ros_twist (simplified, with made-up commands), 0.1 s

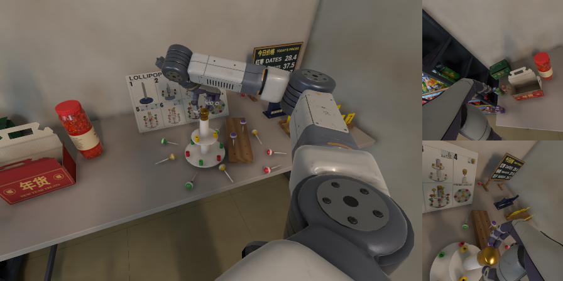R 525 -494 237, 0 0 -100, 0 -100 0, 41, tips 12 18 123, 24 75 125, 7 73 124, -10 41 59, -22 40 54. L 625 80 546, 0 0 -100, -100 0 0, 96, tips 15 12 123, 21 -106 124, 4 -106 125, -13 -107 122, -28 -104 102. Base. Head -48 42. Camera 107 -62 628, 50 -56 -67, -75 -66 0

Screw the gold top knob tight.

right_twist: {linear: {x: 0.006, y: -0.002, z: 0.005}, angular: {x: -0.03, y: 0.02, z: 0.55}}
right_gripper: {position: 0.043}
right_thumb: {thumb_x: -0.010, thumb_y: 0.024, thumb_z: 0.000}
right_index: {index_x: 0.000, index_y: 0.000, index_z: 0.000}
right_middle: {middle_x: 0.003, middle_y: -0.046, middle_z: 0.000}
right_ring: {ring_x: 0.000, ring_y: 0.014, ring_z: -0.003}
right_little: {little_x: 0.013, little_y: -0.022, little_z: 0.021}
left_twist: {linear: {x: 0.000, y: 0.000, z: 0.000}, angular: {x: 0.00, y: 0.00, z: 0.00}}
left_gripper: {position: 0.096}
left_thumb: {thumb_x: 0.000, thumb_y: 0.000, thumb_z: 0.000}
left_index: {index_x: 0.000, index_y: 0.000, index_z: 0.000}
left_middle: {middle_x: 0.000, middle_y: 0.000, middle_z: 0.000}
left_ring: {ring_x: 0.000, ring_y: 0.000, ring_z: 0.000}
left_little: {little_x: 0.000, little_y: 0.000, little_z: 0.000}
cmd_vel: {linear: {x: 0.000, y: 0.000}, angular: {z: 0.00}}
head: {pan: 0.00, tilt: 0.00}
